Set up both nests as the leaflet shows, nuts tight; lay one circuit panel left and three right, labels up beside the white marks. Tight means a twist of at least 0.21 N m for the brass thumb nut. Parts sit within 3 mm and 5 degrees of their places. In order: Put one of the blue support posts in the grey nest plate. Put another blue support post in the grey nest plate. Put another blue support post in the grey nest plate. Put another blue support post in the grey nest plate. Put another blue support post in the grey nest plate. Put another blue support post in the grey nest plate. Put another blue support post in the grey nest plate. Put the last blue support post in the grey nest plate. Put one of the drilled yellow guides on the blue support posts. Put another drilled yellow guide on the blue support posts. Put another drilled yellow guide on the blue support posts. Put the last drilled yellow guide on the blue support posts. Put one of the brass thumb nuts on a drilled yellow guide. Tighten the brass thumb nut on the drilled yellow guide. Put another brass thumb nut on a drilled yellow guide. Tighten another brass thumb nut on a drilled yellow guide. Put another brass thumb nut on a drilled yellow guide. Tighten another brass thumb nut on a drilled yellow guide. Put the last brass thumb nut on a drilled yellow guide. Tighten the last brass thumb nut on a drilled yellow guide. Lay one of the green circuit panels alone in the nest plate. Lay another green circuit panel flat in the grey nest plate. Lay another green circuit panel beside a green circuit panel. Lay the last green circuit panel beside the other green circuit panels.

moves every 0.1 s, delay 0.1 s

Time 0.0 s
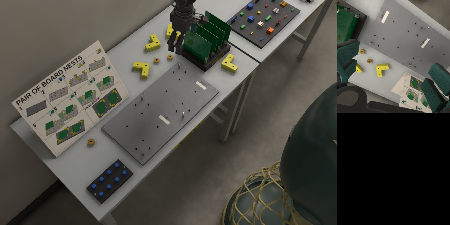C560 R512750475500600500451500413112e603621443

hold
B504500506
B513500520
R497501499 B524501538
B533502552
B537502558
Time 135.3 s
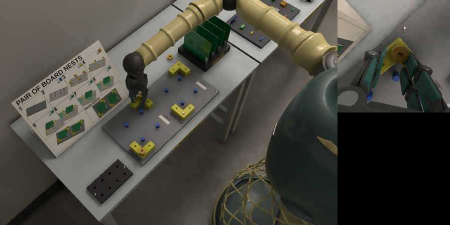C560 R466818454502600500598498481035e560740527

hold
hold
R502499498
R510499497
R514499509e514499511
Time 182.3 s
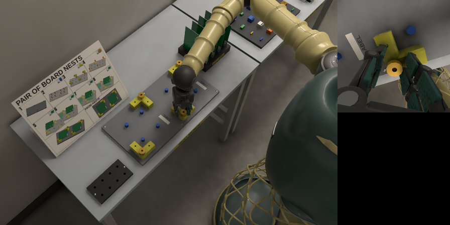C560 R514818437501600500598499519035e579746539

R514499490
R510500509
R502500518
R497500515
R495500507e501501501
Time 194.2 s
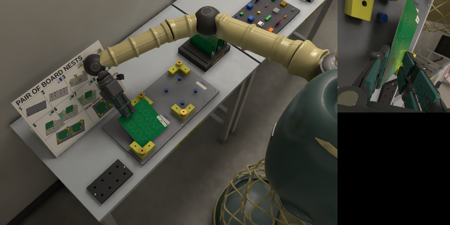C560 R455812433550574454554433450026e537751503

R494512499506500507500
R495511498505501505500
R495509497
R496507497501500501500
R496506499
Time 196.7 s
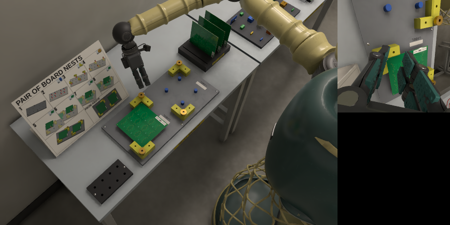C560 R473799465526591468529461413026e567730532

R540486544510518499500e553482527
R541487544510518499500e553486524
R540485543508519500500e556489522
R541486543507520501500e561493521
R541486543506520502500e563494518
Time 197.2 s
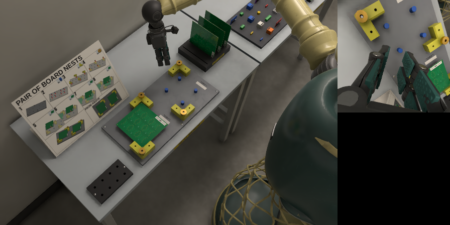C560 R495792489517596478495478403026e597723547

R541486544506520502500e564497515
R540486543506520502500e561500511
R541486543506520502500e561503508
R541486543506520502500e560505505
R540487542506520503500
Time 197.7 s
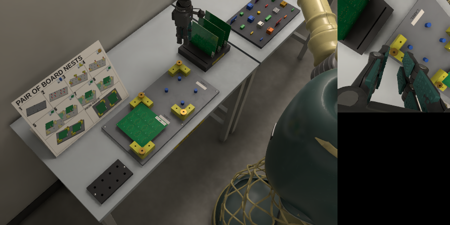C560 R518784512504599484460487409026e631722553

R535489537506520503500
R529491531505518502500
R519494521504512501500
R512497513502506500500
R508499509
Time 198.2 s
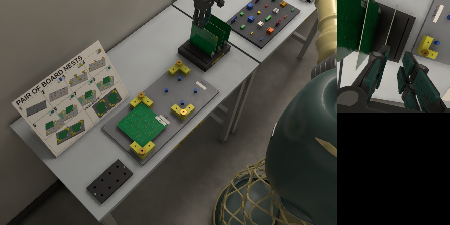C560 R535779530495600494433492426026e656726553

R507501508
R505504505
R502507501
R500505499
hold
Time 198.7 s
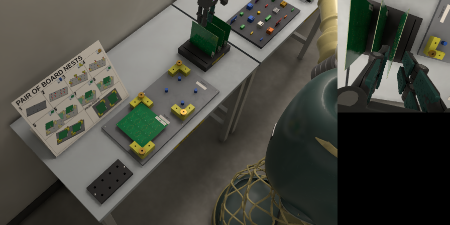C560 R538781534496600494432493427026e660727553

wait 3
R499500499
hold
R499499499
hold
hold
R500500499
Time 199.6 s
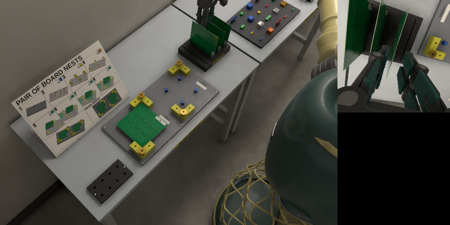C560 R538781534496600494432493427026e660727553

R500503499
R500507498
R499513498
R499519498
R499521499
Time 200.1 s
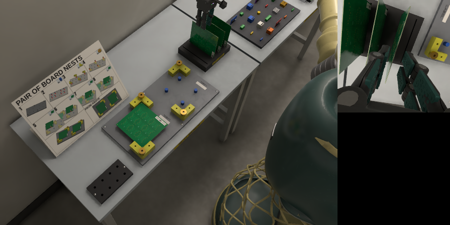C560 R538785533496600494432493427026e660727553

R500517499
R500510499500500500474
hold
hold
hold
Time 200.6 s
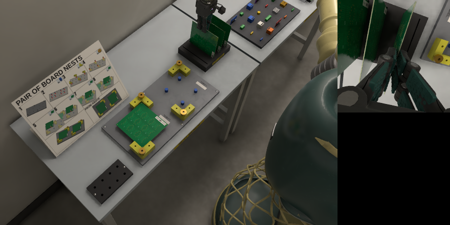C560 R538792533496600494432493427001e659728553

R500495499
R500487500
R501473500e502500500
R502458501
R501456500
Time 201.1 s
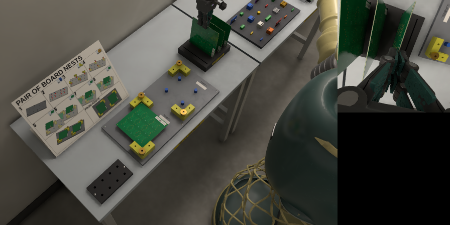C560 R538784533496600494432493427001e660728553

R497464496
R493478491496494499500
R490490486488484499500
R486500480481476499500
R480508473477470500500
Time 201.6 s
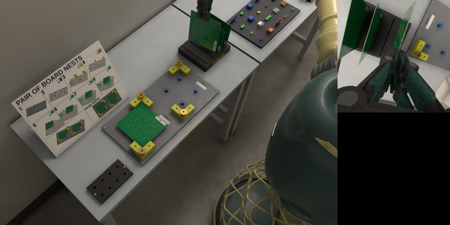C560 R535771529499598482444484419001e656724553

R476513468475467500500e457501502
R475515465474466499500e448504501
R476514466474467499500e443507499
R477513467474467499500e439510496
R479514470478472499500e443512494
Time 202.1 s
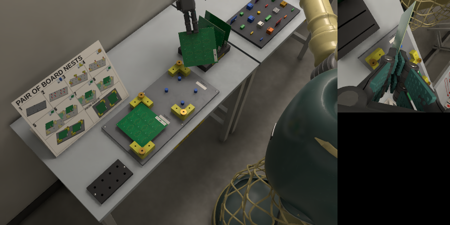C560 R523777513523580445496444417001e633725554

R480512472483479500500e451512493
R478512470486483500500e454511491
R473516463486482500500e445514486
R468520457486480499500e438519481
R465521455485480499500e436522476
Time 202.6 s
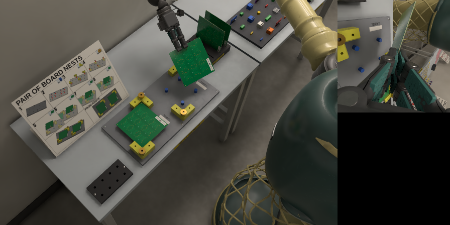C560 R510786496548561436524421443001e604732549

R470522459486483500500e443522475
R480525469490487500500e456513478
R489524480494492500500e471503484
R496521491
R500515497
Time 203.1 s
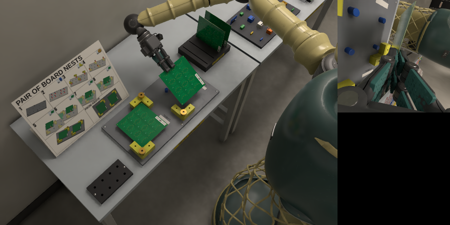C560 R498798480564548440535412467001e576740538

R501507499500500500500
hold
hold
hold
hold
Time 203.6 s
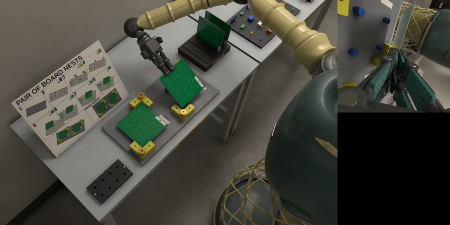C560 R498801479564548440535412467001e575741537

hold
R501500500
hold
R501499500
hold
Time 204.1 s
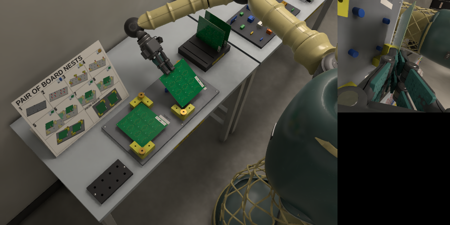C560 R498801479564548440535412467001e575741537

hold
R500507500
R500514501
R500516500
R500514500
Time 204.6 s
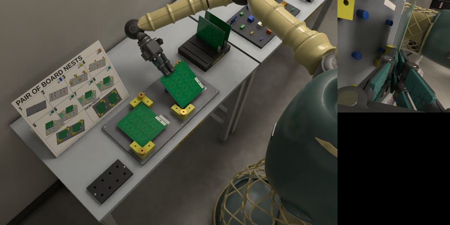C560 R498805480564548440535412467001e575742537

R499511499
R499507498500500500520
R499503498
hold
R500500499
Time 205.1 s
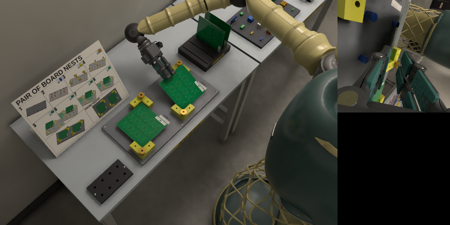C560 R498809480564548440535412467026e573744536

R500500499501500501500
R499503499504500504500
R498507499508500508500e506497504
R497511499511500512500e510493506
R497513499513500515500e511488507
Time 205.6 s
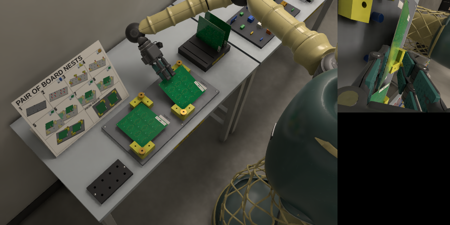C560 R497812479560557444542418461026e575743537

R496511499513500515500e512485507
R496510498512500513500e508491505
R496508497510501511500e506491504
R496508496508501509500e504493503
R496506496505500505500
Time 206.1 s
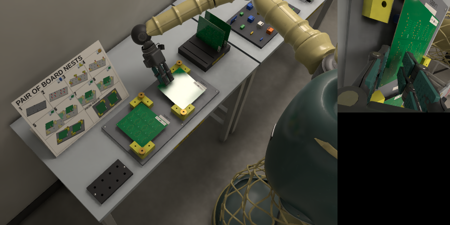C560 R495818479544580459558440445026e579738540

R495505496
R495505498
R496504501
R497503503
R497502503
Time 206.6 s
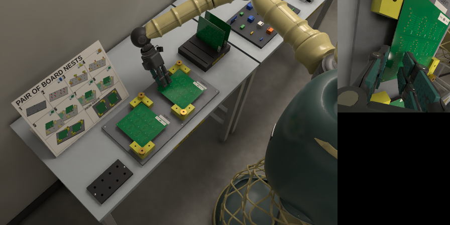C560 R493821478542582461560443444026e578738539

R496501504
R495499504
hold
hold
R500500500
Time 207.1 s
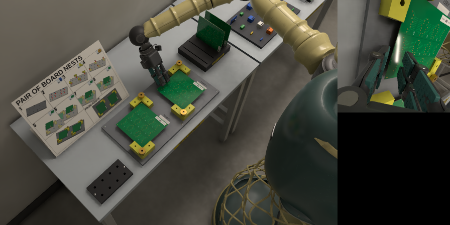C560 R491821480541582461560443444026e577738538

hold
hold
R500500499
hold
R499500498
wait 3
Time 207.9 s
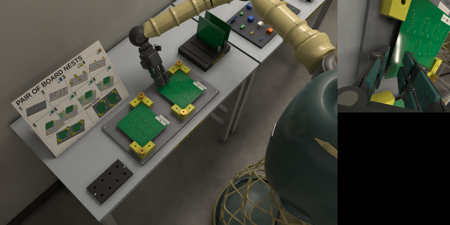C560 R491821480541582461560443443026e576738538

R499491501
R498480503e503494503
R501469510502503500500e511489506
R508464518504508500500
R521467529509517500500
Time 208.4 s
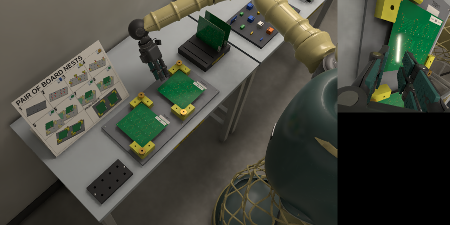C560 R491812483540583462558445440026e578735539

R533472537515525499500e555475523
R540475542517529499500e563479523
R541477543517530499500e566483520
R541478543516530499500
R540478543516529499500
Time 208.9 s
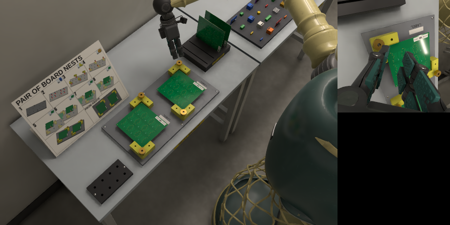C560 R510798504524593471520466408026e607723550

R540477543513530501500e565494509
R541477543511532503500e570503507
R542477544510533504500e570507503
R540478543509532504500e567512500
R536480538509532504500
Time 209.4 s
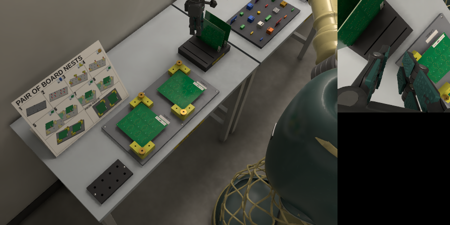C560 R532786527505598483465486408026e644721554

R531483533509531504500
R522490523507521502500
R513494514504511501500
R508498509502504500500
R507499508
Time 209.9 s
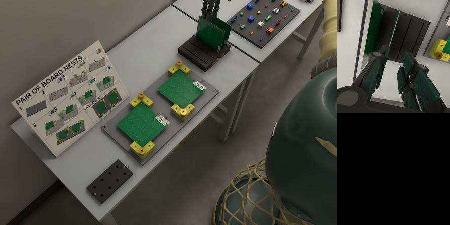C560 R544779540495600494432493427026e667727551

R505503505
R502506501
R500505500
R500502499
hold
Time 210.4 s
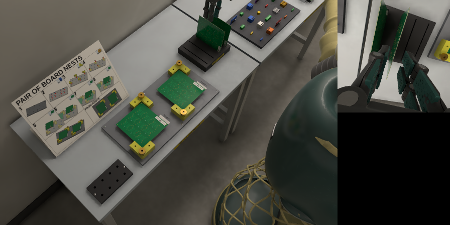C560 R546781543496600495432493427026e669728551

hold
R500504499
R499510499
R499517498
R499521498
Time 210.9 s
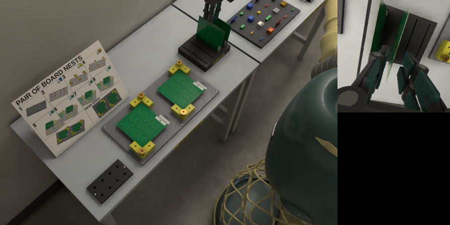C560 R546784542496600495432493427026e669729551

R499518498
R499512498500500500474
R500506499
hold
hold
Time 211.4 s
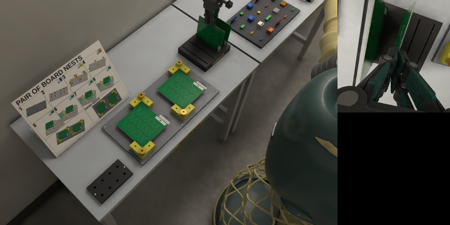C560 R546792542496600494432493427001e669730551

R500498499
R500491500
R501479500
R502462501
R502453500
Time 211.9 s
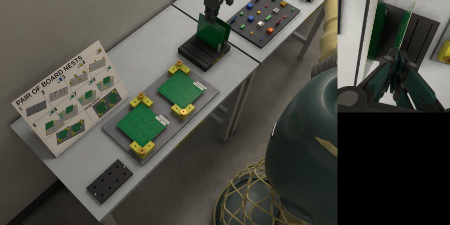C560 R546786542496600495432493427001e669729551

R498458496499499499500
R492472490496495499500
R483489479489487499500
R475501468482478499500e468493505
R468511458478473500500e457493505
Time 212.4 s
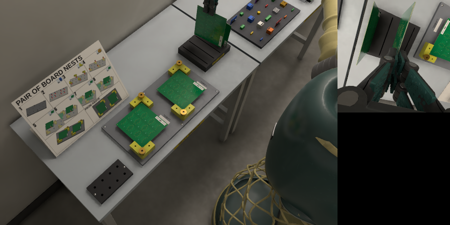C560 R542771536498599483442485420001e665724552

R463516452476470500500e446492504
R461516450475469500500e436493502
R462517450475469499500e432500500
R462518450475469500500
R462518450474469500500
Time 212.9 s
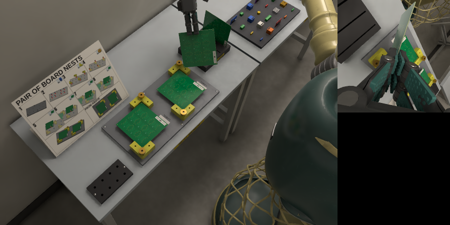C560 R522779512520582446490447416001e635721554

R463517451475470499500e418517485
R464517452476470499500e417522479
R466517454476471499500e420528474
R469516458478473500500e428529471
R478518468484481500500
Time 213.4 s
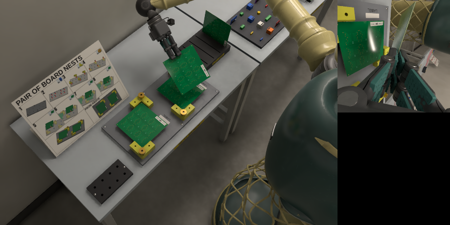C560 R503788487555553436527415454001e591730545

R488519479491489499500
R496520490497496499500
R500519496499499500500
R501512499
hold
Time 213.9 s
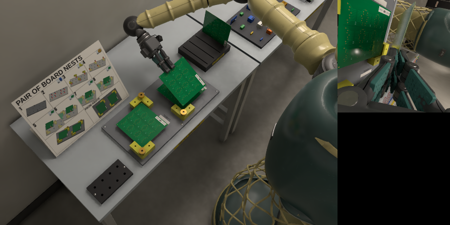C560 R498799479565544439533410470001e574740537

hold
hold
hold
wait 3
R500499500
hold
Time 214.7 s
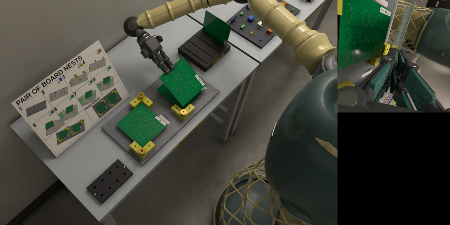C560 R498799480565545439533411469001e574740537

hold
hold
R500506500
R500513501
R500516501
R500515500e497509498
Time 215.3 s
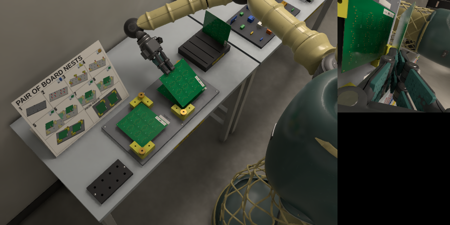C560 R498802480565545439533411469001e574741537

R500512498e497508498
R499508496500500500520e497505498
Re498502499
hold
hold
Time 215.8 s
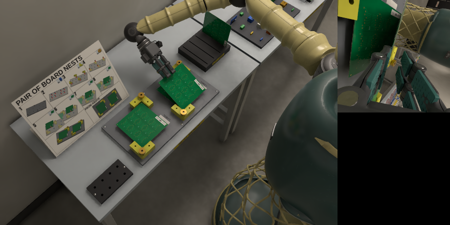C560 R498807479565544439532410470026e573744536

R500500500501500501500
R499505500504500504500
R498509500508500508500
R497513500512500513500e509492506
R496515499514500515500
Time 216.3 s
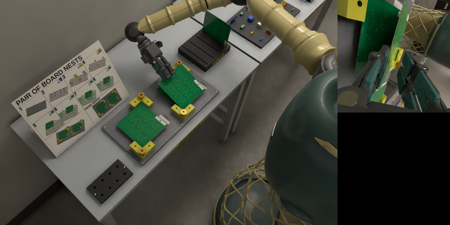C560 R497810480561555443540416462026e574742536

R496514499514500515500
R496511498512500514500
R497511497511500512500
R497509496509501510500
R496507496506501506500
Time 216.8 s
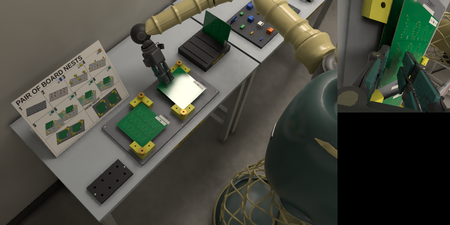C560 R495817479545579459558439446026e578737539

R496507496e498503500
R495505497501500501500e497505499
R496504500
R497503502
R496502503
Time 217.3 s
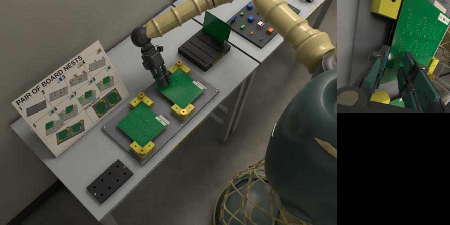C560 R493820478541583462560444443026e578737539

R495501504
R495499504
R497499502
hold
hold
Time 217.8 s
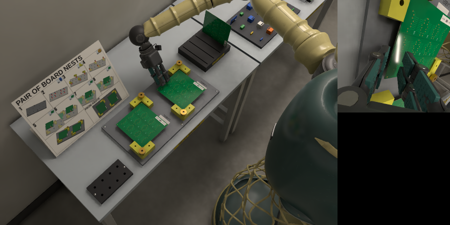C560 R491821480541583461560444443026e577737538

R499491501
R498481503
R501470510501503500500e509487505
R508464518504507500500e522482511
R521466530509515500500e540480519
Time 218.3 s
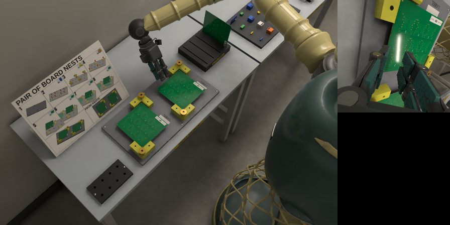C560 R491811483540583461558444441026e578733539

R534474538513522499500
R540479542514526499500
R540481542514526499500e562484519
R540481543515526499500e563489516
R541481543514525499500e561491512
